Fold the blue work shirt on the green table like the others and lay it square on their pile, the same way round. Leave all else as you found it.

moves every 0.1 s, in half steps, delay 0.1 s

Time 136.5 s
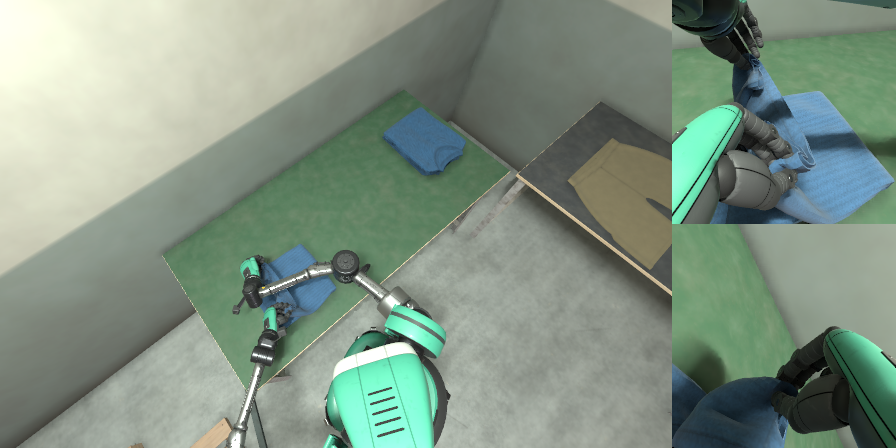C566 R411803345524587543429486569000t514544623i520557626m505556625r488551622l472553609e498767334 L444802304553576537557501418000t515457623i521443626m503445625r487449621l473447609e420753183

R546450535496500501500 L544450537493506503500
R546450537495500503500e546478537 L543448539495506503500
R545450539497498504500e548476536 L545450539495506505500
R548452538497498504500 L547450540493506505500
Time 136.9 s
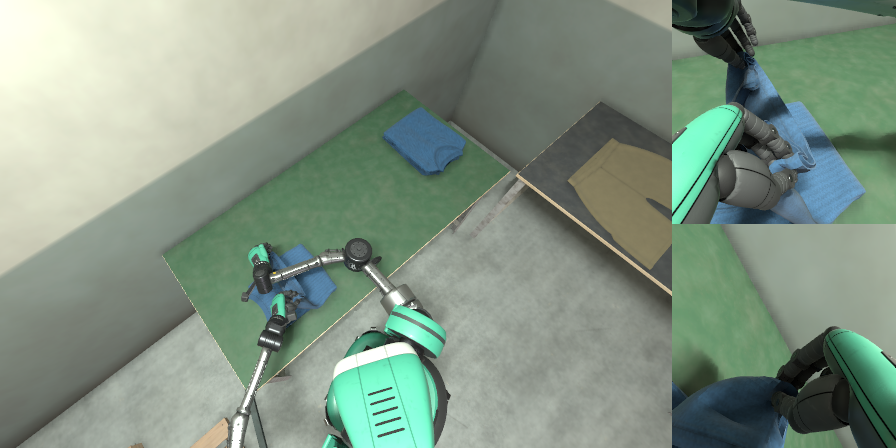C566 R420793353521589541429486569000t514544623i520557626m505556625r488551622l472553609e509763343 L454791312553579531553498415000t515457623i521443626m503445625r487449621l473447609e422746194

R550454538496498501500 L549454540493508505500
R549452540496496501500 L549454540495508503500e520470557
R549456540495496503500 L549454542495506503500e522466553
R551458541497498504500 L549456542495506505500
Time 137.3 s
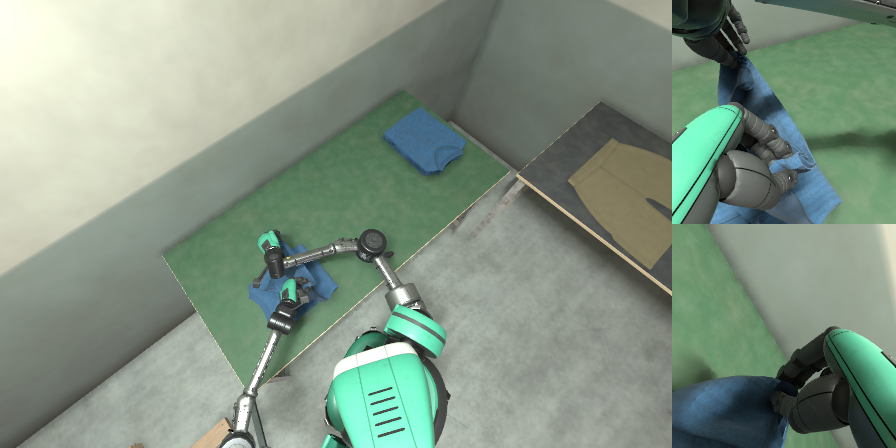C566 R431783362518590538427486567000t514544623i520557626m505556625r488551622l472553609e520761349 L464781321552582525549495413000t515457623i521443626m503445625r487449621l473447609e426740206

R553460541497498504500 L551458541497506506500
R551460542495498503500 L551460541497504506500
R551462542495500503500 L553462543497502506500
R553464543495500503500e557486511 L553464543497500506500
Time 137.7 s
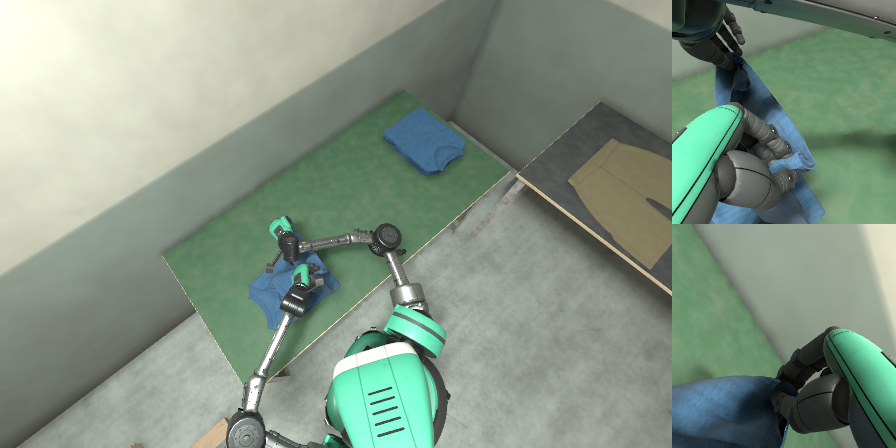C566 R442775371515592536427486567000t514544623i520557626m505556625r488551622l472553609e532759353 L475773330549585520546494411000t515457623i521443626m503445625r487449621l473447609e433735218

R555468543495498503500 L553466543499500506500
R555470543495498505500 L555468543499500506500
R551476541 L551474541499500506500
R544478537497500504500 L544478535499500504500e545482539
